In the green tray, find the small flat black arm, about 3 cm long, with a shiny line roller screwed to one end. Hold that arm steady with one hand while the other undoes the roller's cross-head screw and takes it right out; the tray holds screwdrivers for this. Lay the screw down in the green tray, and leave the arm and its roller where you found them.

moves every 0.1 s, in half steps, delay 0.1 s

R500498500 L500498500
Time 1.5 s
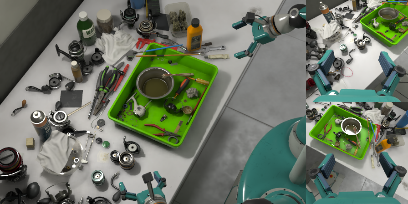C560 R553838500426566510499485599096e650767459 L476854386463550578592512537096e546772332

R499500498500498500500 L502498503495504504500
R494506499500496497492 L506500511489512511492
R490512500501494494500 L512502521477524523500
R484518499504490492490 L515506532467536533485
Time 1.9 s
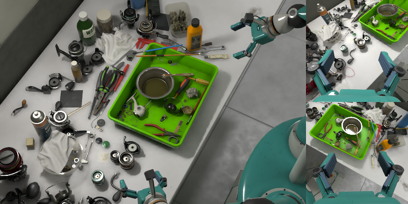C560 R552839500426567509498484599091e649767460 L476854387464552577593517532096e546772332

R480524500504486492500 L518508539460546543500
R477526500503484490491 L522508544456554552491
R476526498504482489500 L524508547455558556500
R476524498505482491490 L522508548456560557490
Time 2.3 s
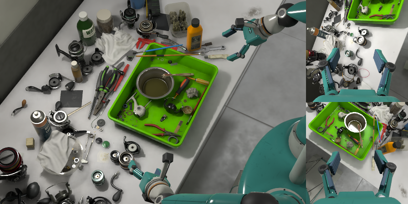C560 R547845500431572502485482597074e643767466 L481857397471565570582554484073e547771335

R476524498507482492500 L522508548459560557500
R476524501507482492491 L524508547460562556490
R476522501507484492500 L524508547461564558500
R476522498507484492491 L522508548464564558490
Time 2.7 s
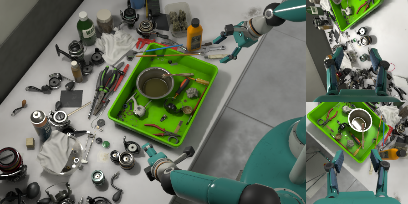C560 R542851500436577497470479593060e634768473 L486859408471574561533567434058e547770339

R476522498508482494500 L522508548466562557500
R476522498508482494491 L520506548467562559490
R477522500507484492500 L522506548469564557500
R477524500507484492491 L522504548470564556490
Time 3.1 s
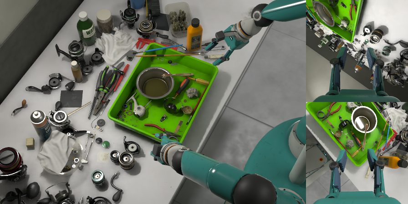C560 R536857499441581493457476587046e626769479 L490862419466575556468547418043e545770344

R474526500508484494500 L522504551473562556500
R474528500506484495491 L522504551476562557491
R477530500505482494500 L522504551479560557500
R477530500507482492492 L524504550480558556491
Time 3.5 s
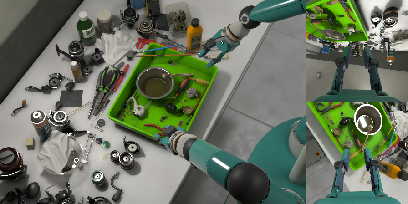C560 R530863500446584490445475580032e617772483 L495863430461571558420506440029e542770351

R474532500508484494500 L524504550482558555500
R476536498507484492500 L524506550485558555500
R477542500505484494500 L522506551487556555500
R476544501505484494500 L523506553489552554500
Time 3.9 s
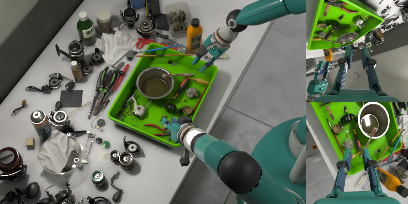C560 R525872499453588488433474570025e608776488 L500865441460562567409462482021e538772359

R476548501505484491500 L525506552492550552500
R476552498505484491500 L524506550495550552500
R479550499505486494500 L522504544498544547500
R483544501504488495500 L519504538501538540500
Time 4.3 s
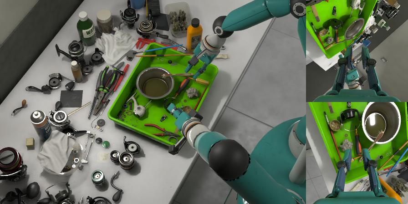C560 R519883499461591485424477560025e596783492 L505867453465552578432429516021e533775369

R489534499502490496500 L515502529501528530500
R492522499502494496500 L508500517502516519500
R497510500 L506498508503508510500
hold
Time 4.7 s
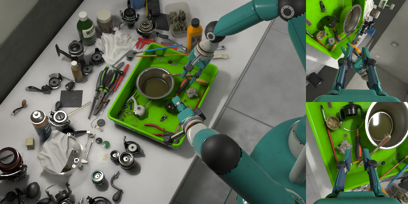C560 R517890500465592484419478555025e589788494 L507868458470545584451417526021e529779374

R502498499
hold
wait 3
R502494499 L502496499
hold
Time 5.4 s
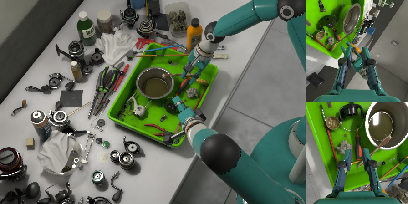C560 R517891500465592485419478555025e589789494 L507868459470544585452416526021e529779374

L502496499
L500496500
hold
hold
R499502498
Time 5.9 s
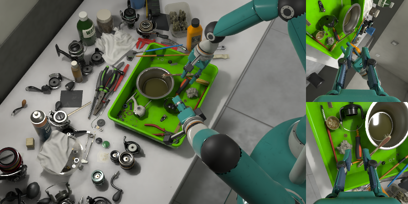C560 R517890499465592485419478555025e589788494 L507868459470544585452416526021e529779374

R495508496
R488520494
R484530492
R483538491
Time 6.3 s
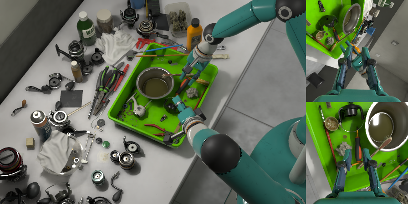C560 R515893499465592485419478555025e587790495 L507868459470544585452416526021e529779374

R481540492
R484538492
R487532493
R491524495
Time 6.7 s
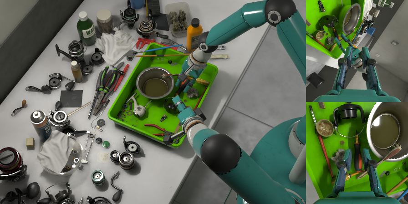C560 R511902497465592485419479555025e581796496 L507868459470544585452416526021e529779374

R493518498
R496510498
R499504498
R500500497
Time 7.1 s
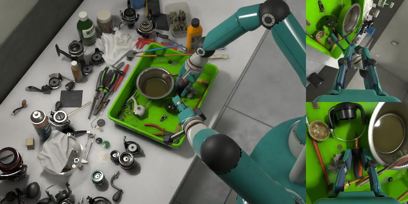C560 R509907496465592485419479555025e578800496 L507868459470544585452416526021e529779374

R502498499
hold
R500498500500500500475
hold
hold
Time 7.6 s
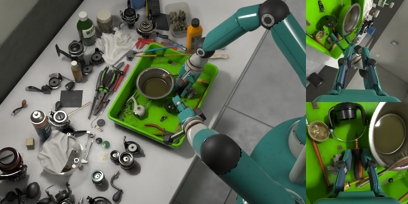C560 R509907496465592485419478555025e577800496 L507868459470544585452416526021e529779374

hold
hold
hold
hold
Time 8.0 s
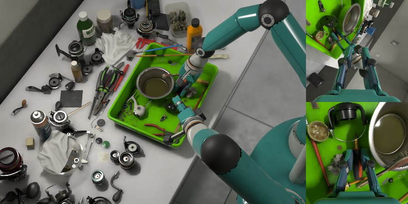C560 R509907496465592485419479555018e577800496 L507868459470544585452416526021e529779374

hold
R503496500502502499500
R503496500505502496500 L501498502
R504492499511504494500 L502498503
R506490501515506491500 L502498506
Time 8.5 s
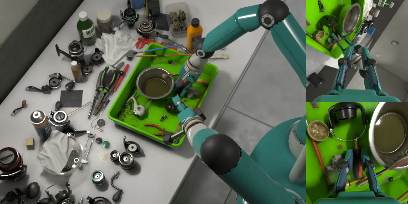C560 R509907496466593487420479556018e577800496 L507868459470544585452416526021e529779374

R505488504517506487500 L502498506
R506486508517504487500 L502498506
R509484511516502488500 L502498506
R510482510511502491500 L502498506
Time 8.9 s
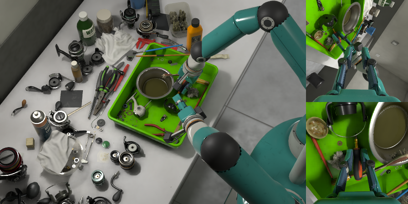C560 R511905497474597499420479556018e576797492 L508868460470544585452416526021e529780375

R511476507508500497500 L503498508
R511466501503500498500 L503498508
R512450496 L504498505
R511436491 L504498505
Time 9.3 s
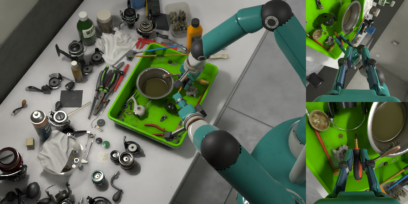C560 R513899499478597505419479555018e577794490 L508868462470544585452416526021e529780377

R509428485497498500500 L502498506
R506428478493498501500 L502498506
R497432464484498502500 L502498506
R489436453477498503500 L502498506
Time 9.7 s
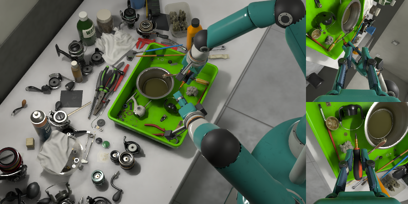C560 R514884495477597501419481555018e584785486 L508868463470544585452416526021e529780378

R485440448472498504500
R484446449472498504500 L501498502
R488458461478498504500 L501498502500502500500
R492472476485498504500
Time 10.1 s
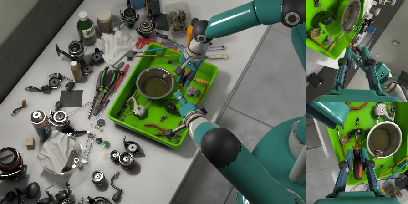C560 R512873485476596484419489557018e588782484 L508868464470544585452416526021e529780379

R496486488
hold
hold
hold
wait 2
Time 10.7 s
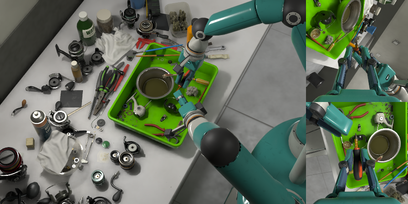C560 R510870482474594478418491557018e588781484 L508868464471544585452416527021e529781379

R501500502
hold
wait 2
L501498502
L499502506
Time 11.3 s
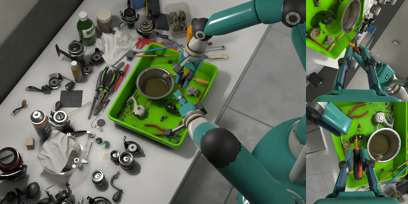C560 R510870482474594478418491557018e588781484 L508868464471544585452416527021e529781379

R500496497 L495506514
L493508521
L493508523
L493510523
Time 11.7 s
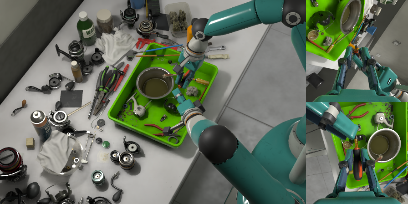C560 R510870482474594478418491557018e588781484 L507870468471544585452416527021e528782382

L493510523
L496510521
L497504515500498500500
L499502508
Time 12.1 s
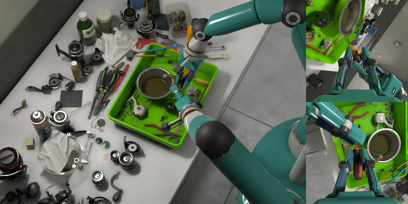C560 R510870482474594478418491557018e588781484 L506873473471544585452416527021e527785386

L500498503
L500498500
L500498500500500500478
hold
hold
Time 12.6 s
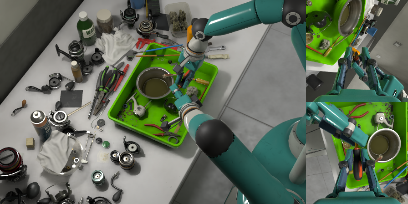C560 R510870482474594478418491557018e588781484 L505873474470544585452416526021e526786387

hold
hold
hold
hold
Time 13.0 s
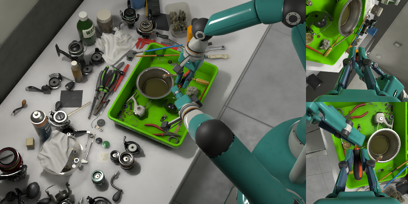C560 R510870482474594478418491557018e588781484 L505874474470544585452416527005e526786388

hold
R502498499500500500516
hold
hold
L502496499
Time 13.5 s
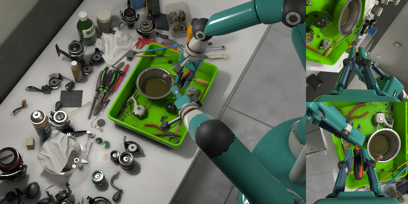C560 R510870482474594478418491557026e588781484 L505874474470544585452416527005e526786387

hold
hold
R501496502498500501500 L502498499502500499500
R501496502497500502500 L502496499505502496500
R501494502491500505500 L502496499509502493500
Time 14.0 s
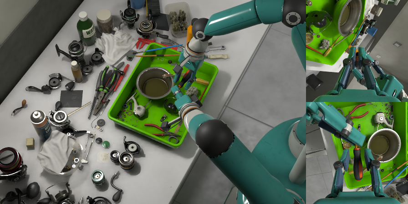C560 R510870482474594477418491557035e588781484 L505873474470544585452416526005e526786387

R504492502485498509500 L502496499517502489500
R506490505481496515500 L502496499522502486500
R506488505479496516500 L499494498523502484500
R505484504477498516500 L499494498525504483500
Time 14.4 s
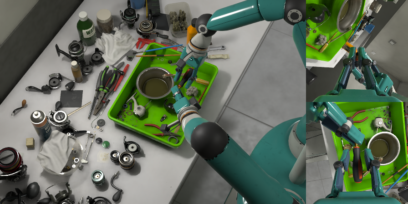C560 R511869482469590470418491557035e591782487 L505873474474538589447418519005e523789387

R505484504477498516500 L500494497525504483500
R505482504477496516500 L500494497525502483500
R507480502477496516500 L500494497525502483500
R504480502477498516500 L499494498525502483500
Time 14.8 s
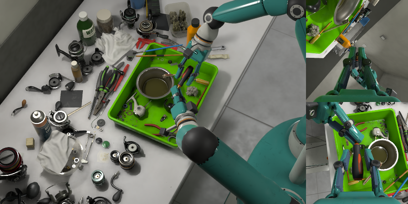C560 R512866483460579454418491557035e594783491 L505872473480524595437423506005e517795386

R503480500479498516500 L499494498523502484500
R503482500484496512500 L502496499519502488500
R504488499488498507500 L502496499512502493500
R503492500 L502496499508502497500
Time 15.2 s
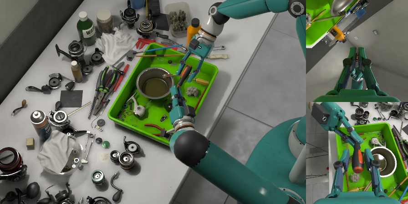C560 R513862484452565441418491556035e596785494 L505872473483508598427432493005e513801387

R503496500498500501500
hold
hold
hold
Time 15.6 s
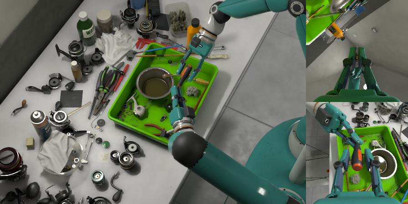C560 R513862484451562439418491556035e596785495 L505872473484505599426433491005e512803387

R500498500500500500466
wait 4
R502498499
hold
hold
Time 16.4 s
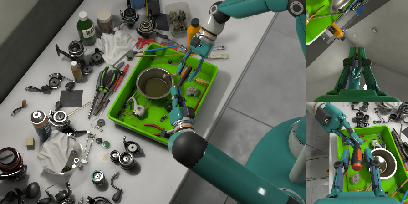C560 R513862484451562439418491556031e596785495 L505872473484505599426433491005e512802387

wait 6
R502496499
hold
hold
L500498500500498500515
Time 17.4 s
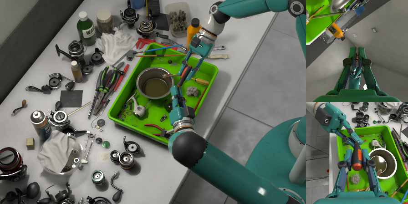C560 R513862484451562439418491556021e596785495 L505872473485505599426433491005e512802387

hold
R502496499 L500498500500500500500
hold
hold
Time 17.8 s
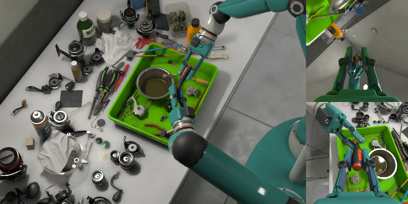C560 R513862484451562439418491556021e596785495 L505872473484505599426434491021e512803388

hold
R503496500 L502496496
R504494502 L503496490
R505490506 L504494482498500501500
R507488509500502497500 L504494472497500502500
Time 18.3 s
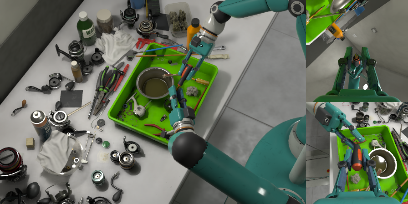C560 R513861484451562439418491556021e596785495 L505872472484505599426434491021e512802387

R505494506505508491500 L501500466492500506497
R494504499512514483500 L497510467484500512500
R484516489518520474500 L489520473475500520493
R479524483523526464500 L484528479466500524500
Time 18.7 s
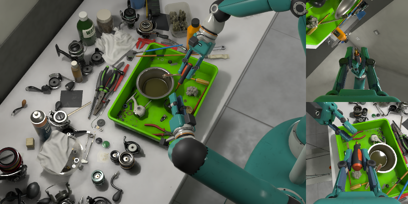C560 R513861485453568444421494561021e597783493 L505873465483511598429429496018e512799381

R474530480525532460500 L482532481460500526496
R470532478527534459500 L480536480458498528500
R469534476527534459500 L480536480459498529500
R470534478526532462500 L478536482458500530500
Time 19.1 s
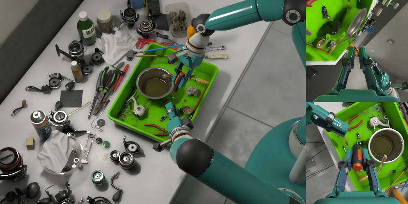C560 R507869480469590471438504578021e589782486 L500881460477537590447418520010e514794378

R473532478523530467500 L478538482456500529496
R476530478519524472500 L481536485458498528500
R478530479516518478500 L483536491464498525495
R480530478512516483500 L484536499469498522500
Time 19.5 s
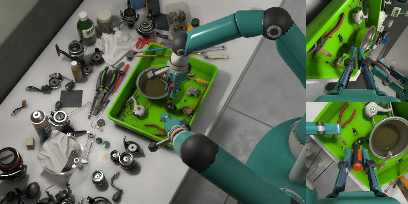C560 R500877476488599491456503590021e574788478 L495890457467557575465419546000e517792381

R480528478510514487500 L486536511475498517500
R481524479509510488500 L490536523481500515500
R486518485505508491500 L492536526484500512500
R491512489504504495500 L492534526487500510500
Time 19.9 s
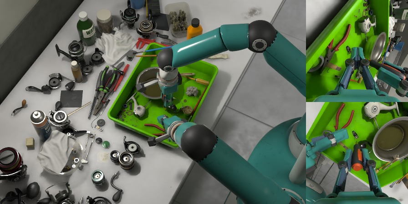C560 R496883471498600499464501593021e564795472 L492899460459565564475424560000e518796389

R497504492502502496500 L496526521491500507500
L497516512494498505500
L498506507
L500500503498500501500
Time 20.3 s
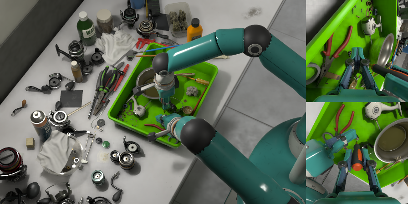C560 R495885470500600500466500594021e561798470 L491904464456567560477427565000e518801396

hold
hold
R501502502 L500500500
R501508502502500499500 L500506503
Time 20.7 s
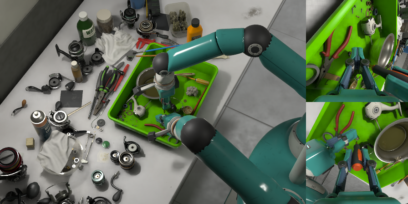C560 R495885470500600500466500594021e561798470 L491905464456567560478427565000e518802397

R503510500 L500508503
R502506499 L500508500
R502506499 L502510499
R500506500 L502510499
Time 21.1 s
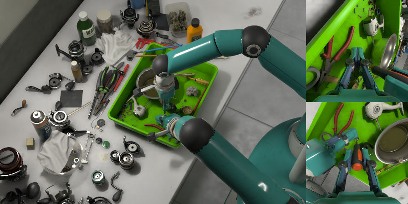C560 R495887470501600501466500594021e560799470 L491907465456567560478427565000e517803398

R501504502 L500508500
L500510500
hold
R500498500
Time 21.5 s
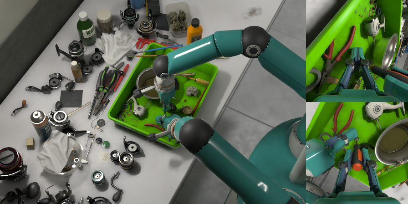C560 R495888470501600501466500594021e560799471 L491908465456566560478427565000e516805398

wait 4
R498498501
hold
hold
R498510501
R498520501500494500500
R497514502500456500500
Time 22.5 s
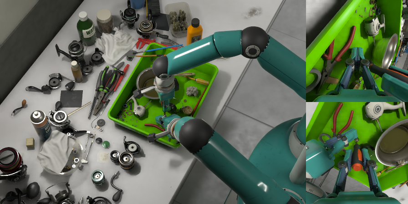C560 R495890470501600501465500594021e559800471 L491908465456566560478427564000e516805398

R497510502500414500500
R498510501500396500500
R498510501500392500500
R500510500500390500500
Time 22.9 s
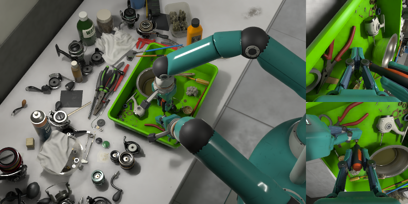C560 R495890471500600501417499556021e559800471 L491908465455566560478427564000e516805398

R499510498500390500500
R499510498500392497500
R499510498500392497500
R500510497499392498500
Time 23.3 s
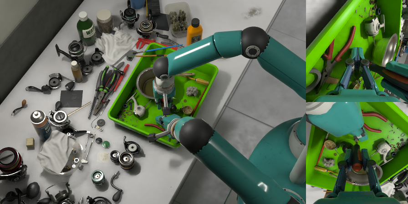C560 R494890470499600501403499477021e559800471 L491908465455566560478427564000e516805398

R502510499499392498500
R502510499499392498500
R503510498499392498500
R503510498502392499500
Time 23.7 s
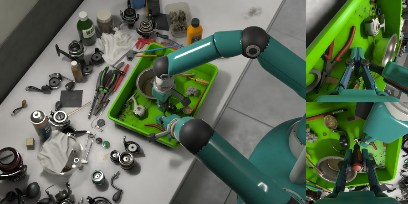C560 R494890470498600500450499414021e560800471 L491908465455566560478427564000e516805398

R503510498502390499500
R503510500500390497500
R503510500499392498500
R503510500499392498500
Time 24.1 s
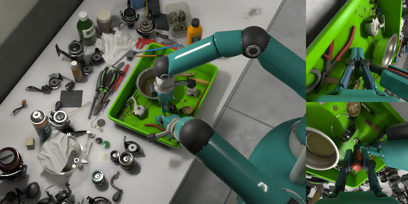C560 R494890470498600499529500404021e560800471 L491908465455566560478427564000e516805398

R503510500502392499500
R503510500502392499500
R503510500500392500500
R501510502499392498500
